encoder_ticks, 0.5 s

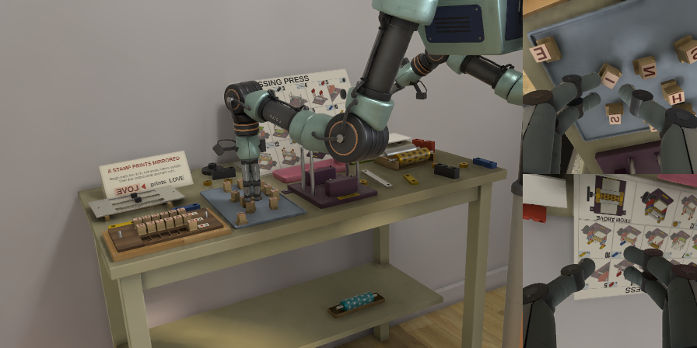R joints -25 2 140 0 -61 -87, 454 -242 205, 82 -1 -58, 2 100 1, 29, tips 0 -24 146, 12 22 147, -12 22 147. L joints 11 9 95 9 -106 141, 472 291 53, 0 0 -100, 77 -64 0, 18, tips 0 18 145, 12 -17 146, -12 -17 147. Torso joints 837. Base. Camera -429 1104 479, 69 -65 -30, -70 -71 -7
1767,2067,3642,2045,1359,1058,29,0,-24,146,12,22,147,-12,22,147,2172,2153,3128,2153,846,3650,18,0,18,145,12,-17,146,-12,-17,147,837,0,0,2048

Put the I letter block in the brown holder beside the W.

1767,2067,3642,2045,1359,1058,29,0,-24,146,12,22,147,-12,22,147,2168,2148,3101,2148,876,3645,18,0,18,145,12,-17,147,-12,-17,147,837,0,0,2048
